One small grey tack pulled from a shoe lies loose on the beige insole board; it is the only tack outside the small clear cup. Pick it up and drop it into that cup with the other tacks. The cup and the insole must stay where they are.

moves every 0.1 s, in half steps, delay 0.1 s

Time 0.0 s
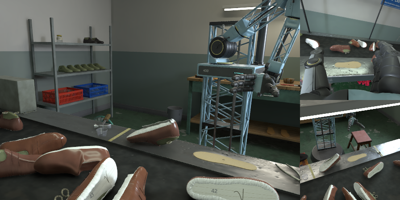C513 R621543506438507421421489561152t500408676i530590678m500590678r470590678e685424558

hold
Ri500503499r500503499
Ri500513494r500513494
Ri500520490r500520490
Ri500527483r500527483
Ri500521485r500521485
Ri500513490r500513490
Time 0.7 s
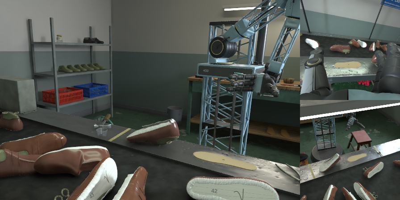C513 R621543506438507422421489561152t500407676i530618663m500590678r470618663e685424558

Ri500507494r500507494
R500500500
hold
R496500497500502498500t500504500m500497500
R491502493501504494500t500507500m500493500
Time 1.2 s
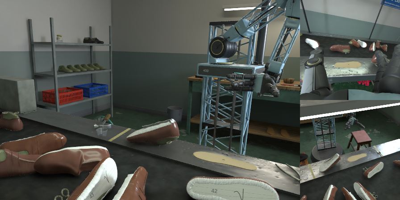C513 R621544506438507422421489561152t500408676i530625657m500589678r470625657e684424558

R480504481502510486500t500510500m500490500
R470508472503516478500t500510499m500490499
R462512465504522472500t500509499m500490499
R460516464504524468500t500508500m500490500
R462516465504524468500t500507500m500490500
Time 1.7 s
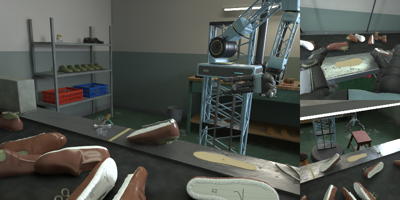C513 R614547499430521432431502572126t500423676i530625657m500573678r470625657e672417557

R462518465504522468500t500506500m500490500
R464520465504522468500t500507500m500489500
R464522467504522468500t500507500m500489500
R466522467504522468500t500508499m500489500
R466524469505522466500t500509500m500489500
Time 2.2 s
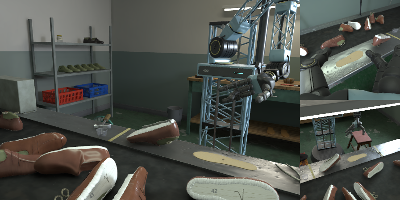C513 R604552490426543448449516585100t500433676i530625657m500556678r470625657e657410555

R468526469505524466500t500509500m500489498
R468528471504524468500t500509500m500488492
R470528472504522468500t500509500m500489487
R472530472504522468500t500509500m500490485
R471532474504522468500t500509499m500491490
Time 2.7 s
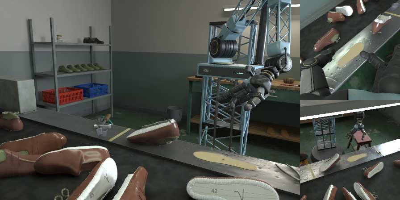C513 R597560483432565465474523594068t500445676i530625657m500537665r470625657e644409552

R473536476504522468500t500510494m500490495
R473538476504522468500t500511490m500490499
R475538478503522466500t500511486m500489500
R477542479503522466500t500510487m500490500
R478544481504522468500t500509491m500495500
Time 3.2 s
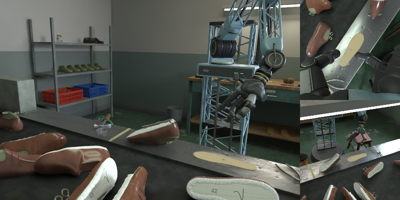C513 R590570477447582480500524597035t500463662i530625657m500522660r470625657e627412547

R478546481504522468500t500508496m500496500
R478546483504524468500t500506500
R478548485502524468500t500505501
R482550485502522468500t500506501
R484554488503522466500t500506500
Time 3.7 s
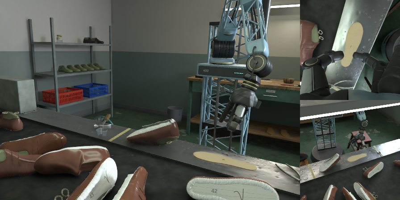C513 R586583473468594492526517595022t500472658i530625657m500518660r470625657e604420541

R483556490505522466500t500506500
R483556492504522468500t500505500
R487552492502520470500t500500499m500499499
R493546495502516474500t500502498i500497503m500496498r500497503
R492538497501514480500t500502500i500500501m500500499r500500501
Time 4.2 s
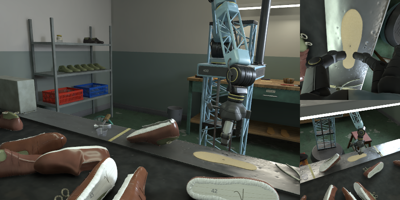C513 R583596470492600499546504589015t500477658i530624657m500516659r470624657e578433538

R496528499502510486500t500501500m500499500
R498518500501506490500t500503499i500498501m500497499r500498501
R498508500t500502500i500501499m500501501r500501499
R500504502498502498500i500503497m500502501r500503497
hold
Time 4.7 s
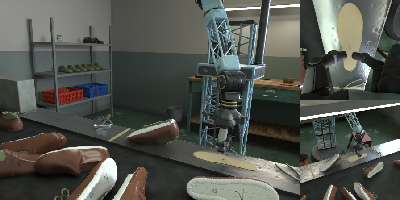C513 R582601470500600500551500586012t500480658i530622660m500516660r470622660e570438539

hold
R500502500
R502516500500496500500
R504530501502494500500
R504542501502492500500
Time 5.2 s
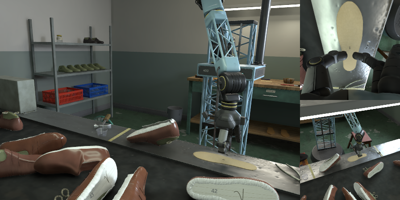C513 R583604470500600500550500587013t500481658i530622659m500517660r470622659e570441537

R504544501500492500500
R504538503500494500500
R500524500
R500512500
R498508500
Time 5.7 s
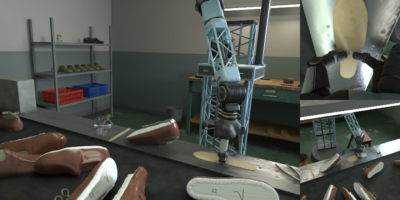C513 R583612470500600501546499589013t500481658i530622659m500517660r470622659e570447534

hold
hold
Rt500499501
hold
hold
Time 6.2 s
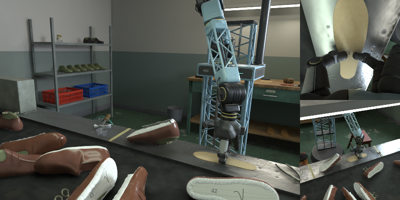C513 R583612470500600500546500589013t500481657i530622659m500517660r470622659e570447534

Rt500501501i500503497m500499501r500503497
R500502502t500504501m500496501
hold
Rt500504500m500495500
R500502500t500504500m500495500
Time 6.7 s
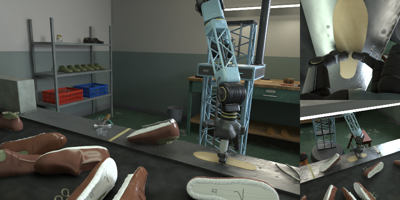C513 R583612470500600500546500589006t500484658i530621660m500514660r470621660e570447534

Rm500495500
Rt500504500m500495500
R500500502t500504500m500496500
Rt500504500
Rt500500499i500503497m500498499r500503497
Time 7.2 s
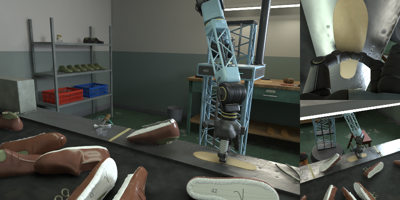C513 R584612470500600500546500589000t500488658i530621660m500508660r470621660e570447534

R498502500t500502498i500499500m500494497r500499500
Ri500496503r500496503
Ri500495504r500495504
Ri500497502r500497502
Ri500499501r500499501
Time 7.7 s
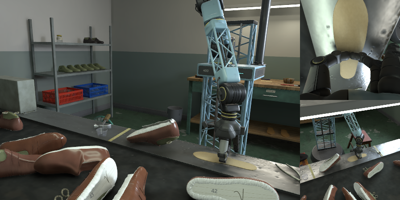C513 R583612470500600501546500589000t500488658i530613667m500508660r470612668e570447534

Ri500499501r500499500
R500502500
hold
hold
R500494500r500501499
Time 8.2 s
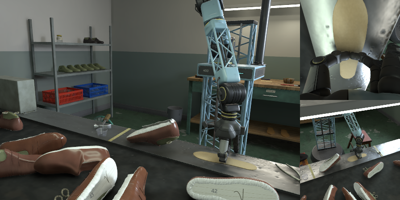C513 R584612471500600501546499589000t500488658i530612667m500508660r470610669e570447534

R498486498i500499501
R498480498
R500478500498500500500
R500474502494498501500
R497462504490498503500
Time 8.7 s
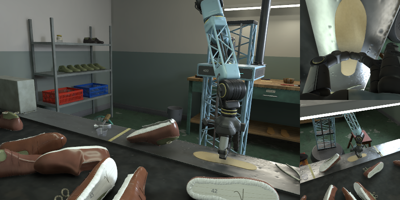C513 R583607470500600499546501589000t500488658i530610669m500508660r470606672e570443536

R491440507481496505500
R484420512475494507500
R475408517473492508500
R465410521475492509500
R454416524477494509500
